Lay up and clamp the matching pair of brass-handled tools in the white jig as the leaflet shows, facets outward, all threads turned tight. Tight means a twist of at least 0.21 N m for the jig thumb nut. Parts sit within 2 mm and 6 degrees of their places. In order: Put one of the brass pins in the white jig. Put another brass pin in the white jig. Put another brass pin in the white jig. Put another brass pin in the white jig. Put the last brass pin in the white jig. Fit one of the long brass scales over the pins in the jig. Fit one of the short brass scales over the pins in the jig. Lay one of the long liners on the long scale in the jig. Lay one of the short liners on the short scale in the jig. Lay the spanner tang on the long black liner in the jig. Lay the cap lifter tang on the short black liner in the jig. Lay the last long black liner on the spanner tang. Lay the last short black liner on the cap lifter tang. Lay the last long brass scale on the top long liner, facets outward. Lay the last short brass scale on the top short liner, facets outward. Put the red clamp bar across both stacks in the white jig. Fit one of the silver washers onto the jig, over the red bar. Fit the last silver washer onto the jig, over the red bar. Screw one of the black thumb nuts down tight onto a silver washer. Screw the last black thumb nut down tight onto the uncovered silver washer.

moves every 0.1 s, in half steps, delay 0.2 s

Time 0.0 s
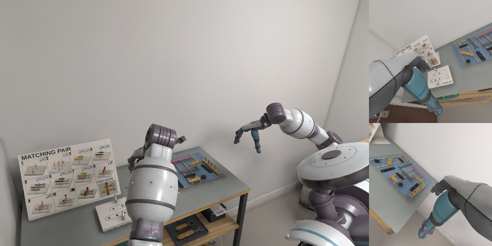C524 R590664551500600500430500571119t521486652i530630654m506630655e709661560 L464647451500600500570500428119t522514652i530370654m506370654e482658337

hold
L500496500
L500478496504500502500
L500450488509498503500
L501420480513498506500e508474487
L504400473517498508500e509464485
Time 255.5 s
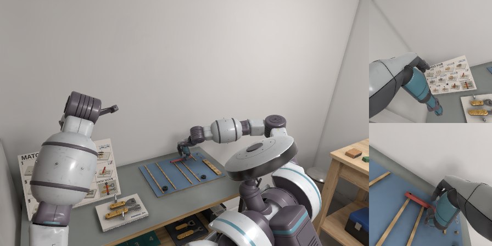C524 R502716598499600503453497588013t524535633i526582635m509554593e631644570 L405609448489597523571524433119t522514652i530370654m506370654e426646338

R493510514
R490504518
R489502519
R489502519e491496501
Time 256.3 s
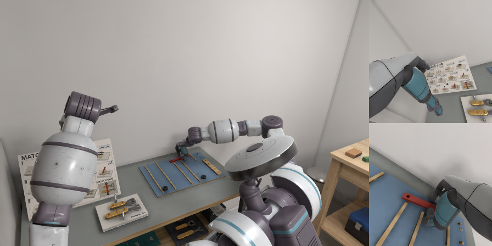C524 R499718604499600502453497588013t524535633i526582635m509554593e627645571 L405609448489597523571524433119t522514652i530370654m506370654e426646338

R501488494500492500500
R496484486500482500500
R490488485500476500500
R490494492500482500500
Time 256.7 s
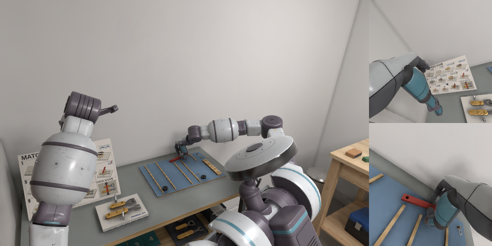C524 R498716604498600503447497585012t524536633i526582635m509554593e628644571 L405609448489597523571524433119t522514652i530370654m506370654e426646338

hold
R500502500
hold
hold
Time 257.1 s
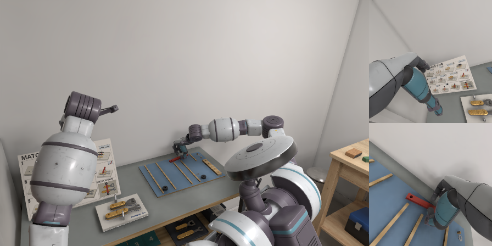C524 R496715603498600503440497580012t524536633i526582635m509554593e628645571 L405609448489597523571524433119t522514652i530370654m506370654e426646338

hold
R499508498498492501500
R500518496498486501500
R501522497
R499520498e498504501
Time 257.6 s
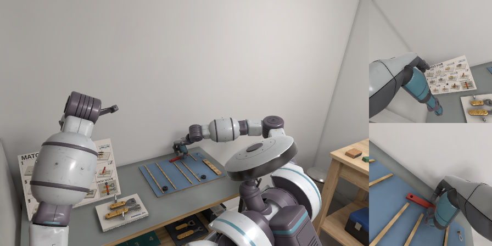C524 R496716602498600502437497578012t524536633i526582635m509554593e630646571 L405609448489597523571524433119t522514652i530370654m506370654e426646338

R499512498e500498500
hold
R500506500t500499500
hold
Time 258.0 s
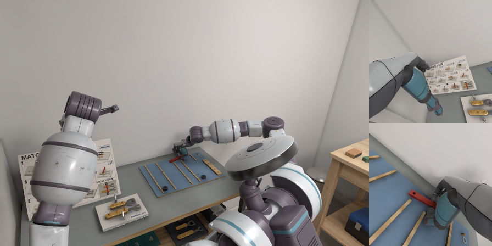C524 R496719602497600502436497576012t524536633i526582635m509554593e630646571 L405609448489597523571524433119t522514652i530370654m506370654e426645338

Rt501500500i500499500
Rt500504501i500496501
hold
Ri500496500
Ri500495500
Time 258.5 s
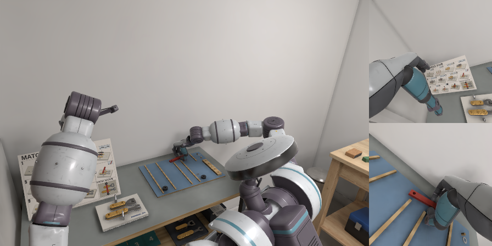C524 R496719602497600502436497576009t524537633i526579635m509554593e630646571 L405609448489597523571524433119t522514652i530370654m506370654e426646338

Rt500501500
Rt500502500i500501500
Rt501503498i501497498m500500499
Rt501508496i501492496m500500496
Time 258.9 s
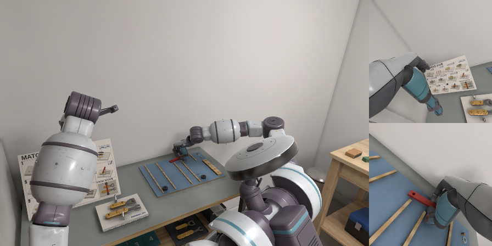C524 R496719602497600502436497576005t524539633i527575635m509554593e630646571 L405609448489597523571524433119t522514652i530370654m506370654e426646338

Rt502511495i502487495
R498502501i502489495m500500496
R500494500t501512495i502488495m500500496
R500484500i502488495m500500496
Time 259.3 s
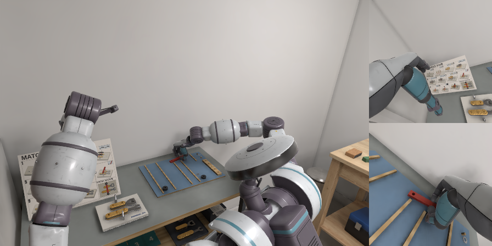C524 R496719602497600502436497576003t524541632i527574634m509554589e630646571 L405609448489597523571524433119t522514652i530370654m506370654e426646338

R500472500m500500496
R500468500
R500478500t503513495i503487494m500500496
hold
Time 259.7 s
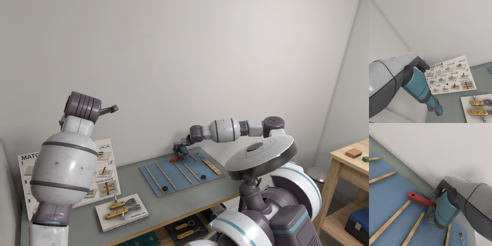C524 R496715602497600502436497576003t523541632i527574635m509554584e630645570 L405609448489597523571524433119t522514652i530370654m506370654e426645338

Rm500501497
hold
R500494500
R500474500e501488497
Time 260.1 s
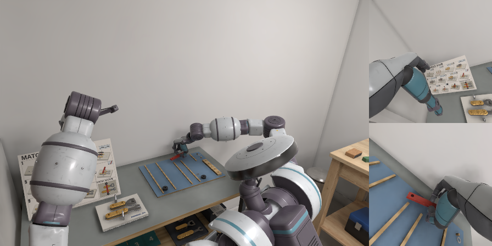C524 R496714602498600502436497576003t524541633i528574636m509555580e630645570 L405609448489597523571524433119t522514652i530370654m506370654e426645338

R499450498500498500500e506476494
R494422490500492500500e505468492
R488408477500484500500e500468493
R472422449500476500500e494472494
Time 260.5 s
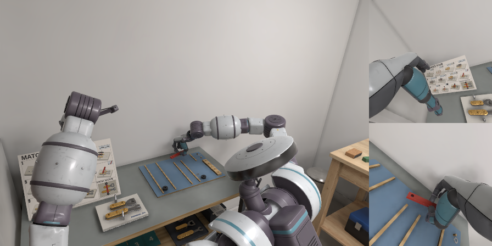C524 R496707602497600502435497576003t524541633i529574636m509555580e631641569 L405609448489597523571524433119t522514652i530370654m506370654e426646338

R456448424500472500500e482478497
R445478407500472500500e467482500
R442492402498472501500e463490502
R444500401498470501500e459494503
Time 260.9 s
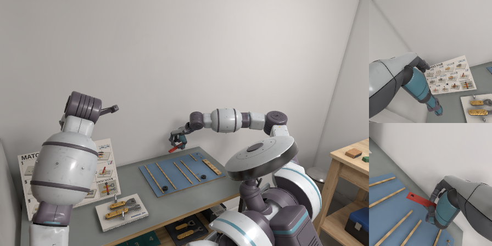C524 R490692590497600502422496563003t524541633i529574636m509555580e627635569 L405609448489597523571524433119t522514652i530370654m506370654e426646338

R444500401498470501500e456492502
R444498401498470501500e451490501
R444500401498470501500e448492500
R442502402498470501500e442494499
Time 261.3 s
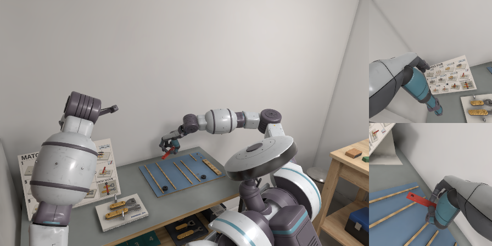C524 R478692568496600501411496545003t524541633i529574636m509555580e617633569 L405609448489597523571524433119t522514652i530370654m506370654e426646338

R442500402498470501500e440498498
R444498401498470501500e436496496
R445500402498472501500e435496494
R444498401499472503500e432494491
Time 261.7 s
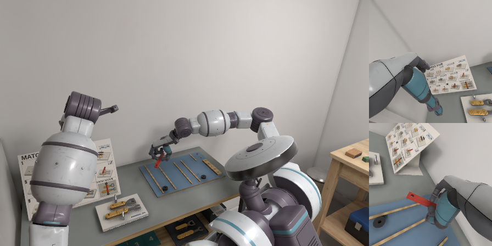C524 R466692547496600500403496524003t524541633i529574636m509555580e604632568 L405609448489597523571524433119t522514652i530370654m506370654e426646338

R444502401499470503500e429498489
R442500402498470501500e426504488
R442498402498470501500e421504484
R444500401498470501500e422504481
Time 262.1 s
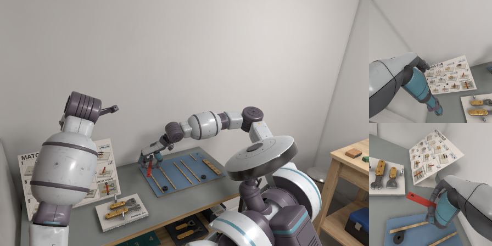C524 R454692526495600499400496503003t524541633i529574636m509555580e588631566 L405609448489597523571524433119t522514652i530370654m506370654e426646338

R444500401499470503500e421510480
R445500402499472503500t504512495i501487493m500500499e420508475
R444500401499472503500e418512472
R444502401499470503500e416518468
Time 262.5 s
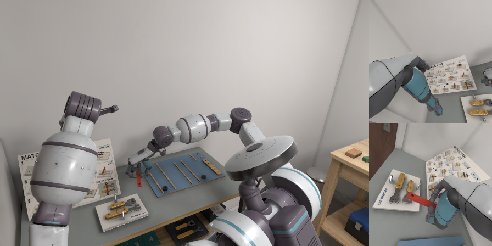C524 R442692505495600498402495481003t524541633i528574636m509555580e571632561 L405609448489597523571524433119t522514652i530370654m506370654e426646338

R446508404498472501500e417524467
R452524417498482501500e426518466
R462540434
R480544461
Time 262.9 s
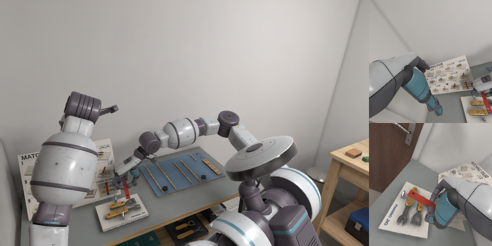C524 R430693484496600497408495462004t526541633i528573635m509555579e554636554 L405609448489597523571524433119t522514652i530370654m506370654e426645338

R494534487
R501518502
R502506503
hold
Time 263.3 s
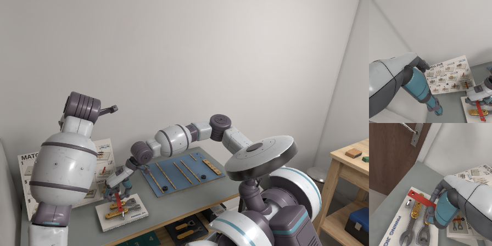C524 R426701477495600496408494461004t526541633i528573635m509555579e549639552 L405609448489597523571524433119t522514652i530370654m506370654e426646338

hold
R498504501502488499500
R497506502505476497500
R497506502502480496500
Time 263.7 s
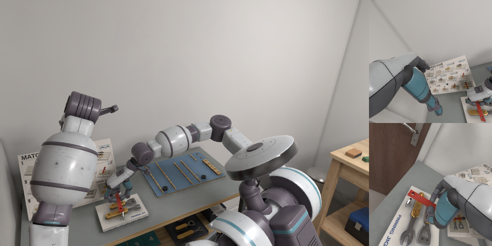C524 R426701477495600496409494460004t526541633i528573635m509555579e549640552 L405609448489597523571524433119t522514652i530370654m506370654e426646338

R498500501
hold
hold
R502500499502502499500
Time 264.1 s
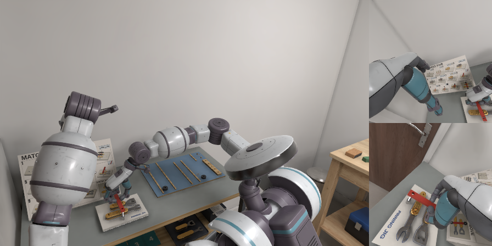C524 R426702478497600497414496450004t526541633i528573635m509555579e547643552 L405609448489597523571524433119t522514652i530370654m506370654e426646338

R501502502
R500502500e496492498
R500504500e498492497
R500504500e499496498
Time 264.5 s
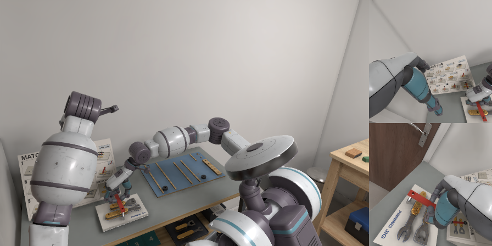C524 R426703478498600498413497451004t526541633i528573635m509555579e547642552 L405609448489597523571524433119t522514652i530370654m506370654e426646338

R500504500e497502499
R500506500
R500508500
hold
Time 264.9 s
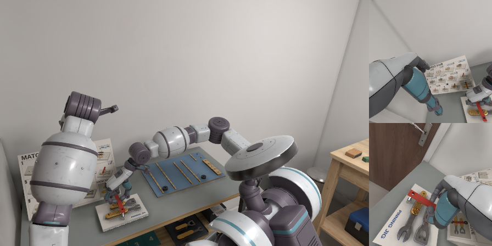C524 R426704478497600498413497451004t526541633i528573635m509555579e547642552 L405609448489597523571524433119t522514652i530370654m506370654e426646338

hold
hold
R500512500
R500526500
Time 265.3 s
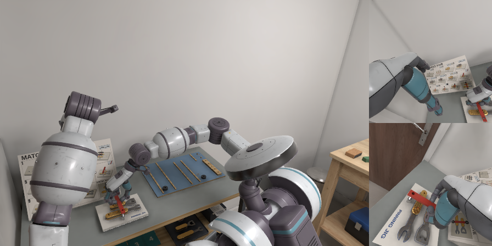C524 R426704478497600498413497451004t526541633i528573635m509555579e547643552 L405609448489597523571524433119t522514652i530370654m506370654e426646338

R500532500
R500526500
R500514500
hold
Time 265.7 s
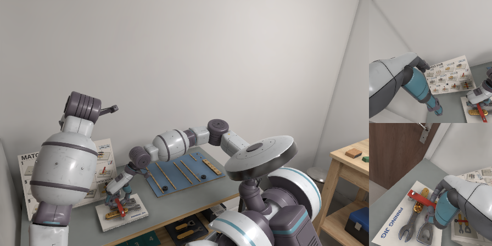C524 R426710478498600498413497451004t526541633i528573635m509555579e547646552 L405609448489597523571524433119t522514652i530370654m506370654e426646338

hold
Rt501510496i501490495
R500500500t500503499i500497499
Rt500499500i501500500
Ri500501500
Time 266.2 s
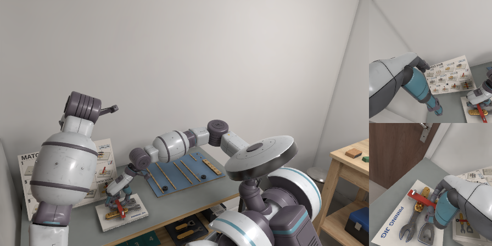C524 R426711478497600498413497451004t525540633i527573635m509555579e547646552 L405609448489597523571524433119t522514652i530370654m506370654e426646338

Rt500499500
Ri500501500
Rt500497499i500503499
Rt501496499i500504499
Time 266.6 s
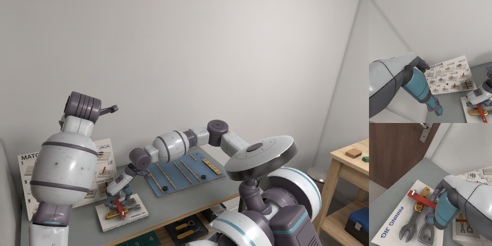C524 R426711478497600498413497451007t525539634i527575636m509555579e547646552 L405609448489597523571524433119t522514652i530370654m506370654e426646338

Rm500500501
Rt499500500i499502500m500499507
R500496500m500500507
R501480502m500500507
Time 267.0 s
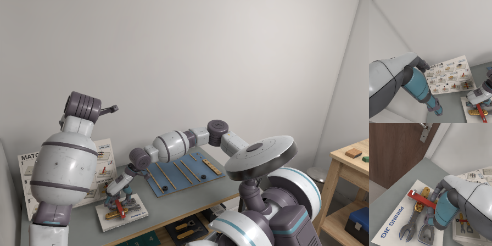C524 R426711478497600498413497451012t526535633i527579635m509555579e547646552 L405609448489597523571524433119t522514652i530370654m506370654e426646338

R504460507m500500507e506472498
R520446523502506499500m500499506e527464509
R534446542502514499500m500500504e548460519
R547462558500524500500e564458526
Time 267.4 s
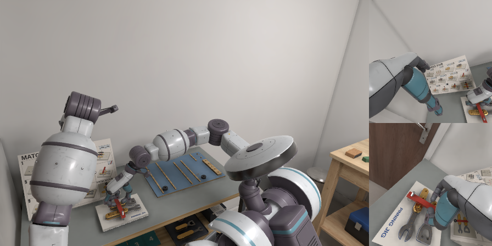C524 R427705479497600498413497451011t524536633i526579635m509554590e549642553 L405609448489597523571524433119t522514652i530370654m506370654e426646338

R551480565498532501500e572460527
R552492566499536498500e573462525
R553498568499538498500m500500501e571466521
R554500565500538500500e570472520
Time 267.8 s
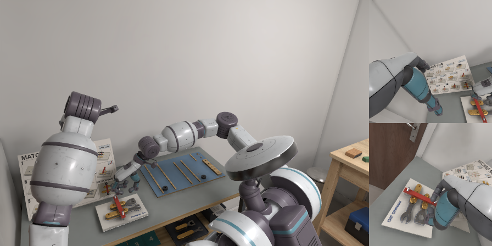C524 R437698491497600499405497469011t524536633i526579635m509555592e564633558 L405609448489597523571524433119t522514652i530370654m506370654e426646338

R555500567500538500500e567474516
R555500567502538499500
R552498566502538499500
R552500566501538497500e560486512
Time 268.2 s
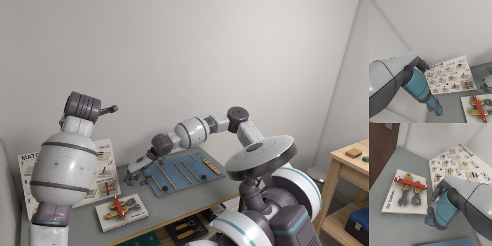C524 R448698506497600499400497496011t524536633i526579635m509555593e579628562 L405609448489597523571524433119t522514652i530370654m506370654e426646338

R552500566499538498500e559488510
R552500566500538500500e555490508
R553500568502538499500e555492508
R553500568502538499500e549506509
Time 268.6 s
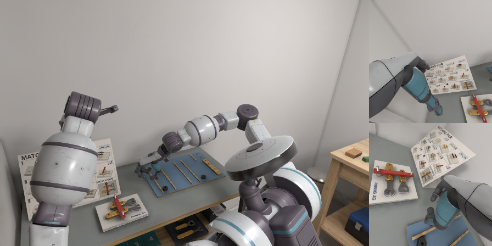C524 R459698520497600499403497524011t524536633i526579635m509555593e591626565 L405609448489597523571524433119t522514652i530370654m506370654e426646338

R553502568501536497500e549530516
R553500568501536497500
R555502567501538497500
R554500565502538499500
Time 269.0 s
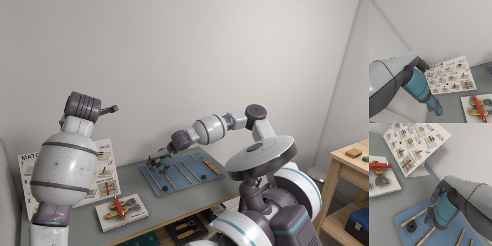C524 R470698534497600500413497550011t524536633i526579635m509555593e603630568 L405609448489597523571524433119t522514652i530370654m506370654e426646338

R552500566502538499500e540496500
R552500566501538497500
R552500566501538497500
R553502568502538499500e532524506
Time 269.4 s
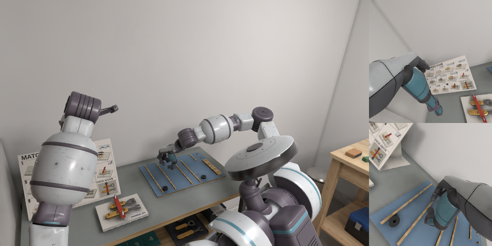C524 R483698550497600501433498574011t524536633i526579635m509555593e612631568 L405609448489597523571524433119t522514652i530370654m506370654e426646338

R553500568502538499500e531534508
R553502568501538497500e529522505
R553500568501538497500e526508500
R552500566501538497500e528502499
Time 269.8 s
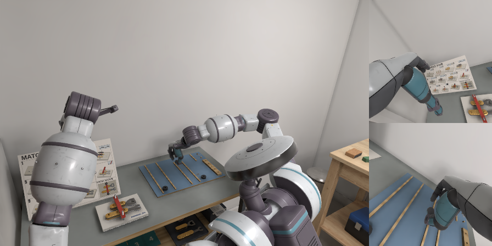C524 R493698563497600501453498588011t524536633i526579635m509555593e620636570 L405609448489597523571524433119t522514652i530370654m506370654e426646338

R552500566501538497500e525500498
R553500568501538497500e518502498
R553502568501538497500e516506499
R553502568501538497500e519508500
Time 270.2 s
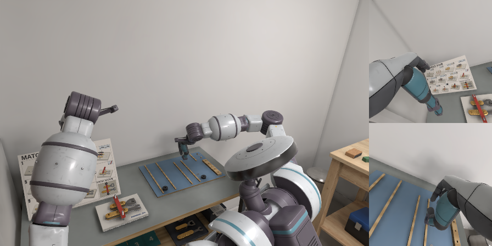C524 R504698577499600502480498598011t524536633i526579635m509555593e626637569 L405609448489597523571524433119t522514652i530370654m506370654e426646338

R551502569502538499500e516506499
R550500568502538499500e513502499
R552500566501538497500e513500499
R553504568499538498500e507506500
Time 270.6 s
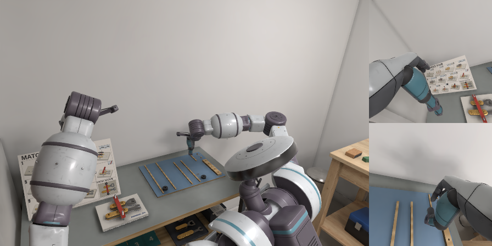C524 R515698592499600502508498600011t524536633i526579635m509555593e630638569 L405609448489597523571524433119t522514652i530370654m506370654e426646338

R552510566499536498500e510510501
R550526563501530497500e508514502
R546542556502524499500e511520502
R530560540502514499500e509524504
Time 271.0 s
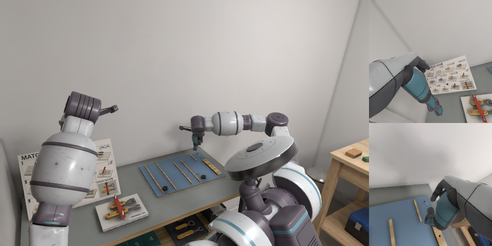C524 R526699606500600501534499594011t524536633i526579635m509555593e633640569 L405609448489597523571524433119t522514652i530370654m506370654e426646338

R516570521e503528505
R504556507e496522505
R500532500e499512503
R499512498e498504501
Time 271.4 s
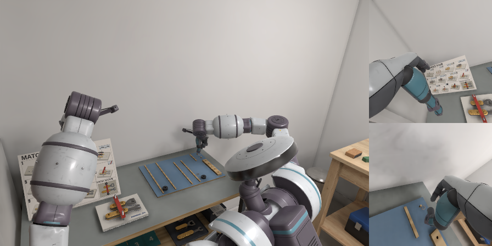C524 R532712614501600501542498591011t524536633i526580635m509555593e634645570 L405609448489597523571524433119t522514652i530370654m506370654e426646338

hold
hold
hold
R493510504t499499500i499502500
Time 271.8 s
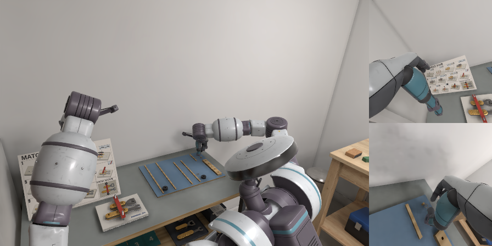C524 R532715613501600502542498591011t524536633i526579635m509555593e634646570 L405609448489597523571524433119t522514652i530370654m506370654e426646338

R489518509
R492524505t500499500
R497522502
R498514501
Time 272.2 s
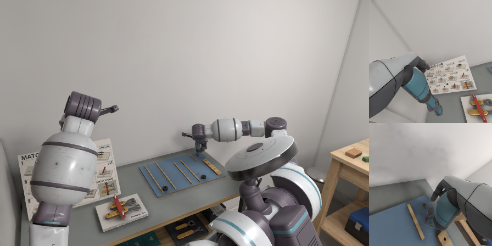C524 R531717615501600502542498591012t524536633i526581635m509555593e632647571 L405609448489597523571524433119t522514652i530370654m506370654e426646338

hold
Rt500499501i500501501
hold
Rt500501501i500499501
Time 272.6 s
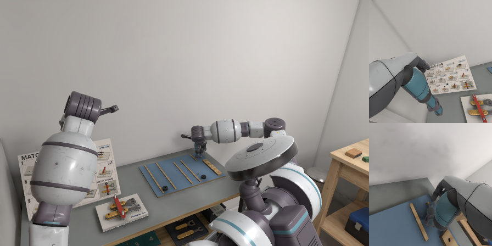C524 R530719615501600502542498591012t524535633i526581635m509555593e631648571 L405609448489597523571524433119t522514652i530370654m506370654e426646338

Rt500504501i500496501
R501506502t500504500
Ri500495500
Rt500502500i500495500
hold
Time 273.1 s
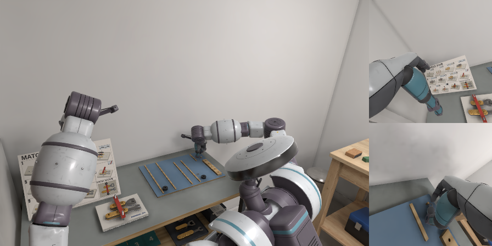C524 R530719615501600502542498591007t524539633i526577635m509555593e632648571 L405609448489597523571524433119t522514652i530370654m506370654e426646338

Rt500502500i500496500
Rt500503500i500496501
Rt500503500i500496501
Rt500504501i500496501
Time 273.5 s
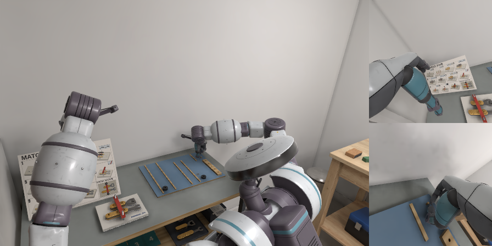C524 R530719615501600502542498591002t524541633i527572635m509555593e632648571 L405609448489597523571524433119t522514652i530370654m506370654e426646338

Rt501500500i500499500
Rt501502498i501498498m500500497
R500506500t501503498m500499496
R500496500t500504499i500497499m500499496
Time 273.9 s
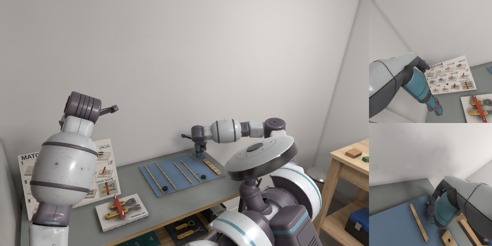C524 R530719615501600502542498591001t524542633i527571635m509555592e632648571 L405609448489597523571524433119t522514652i530370654m506370654e426646338

R500486500m500500496
R500474500m500500496e501484497
R500470500t501502499m500500496
R500478500i501498499m500500497
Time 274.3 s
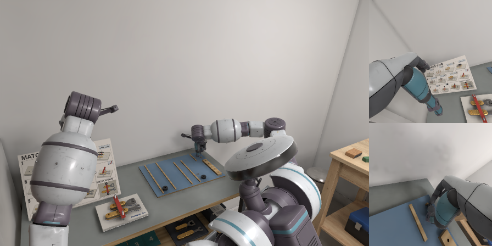C524 R530717615501600502542498591000t524542634i527571635m509554587e632647570 L405609448489597523571524433119t522514652i530370654m506370654e426646338

hold
Rt500502499i500498499m500501500
hold
R500496500
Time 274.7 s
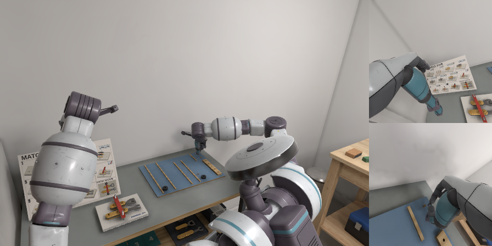C524 R530714615501600502542498591000t524542633i527571635m509554584e632645570 L405609448489597523571524433119t522514652i530370654m506370654e426646338

R500474500
R499450498
R492424491500496500500e503470493
R482410479500492500500e497462492
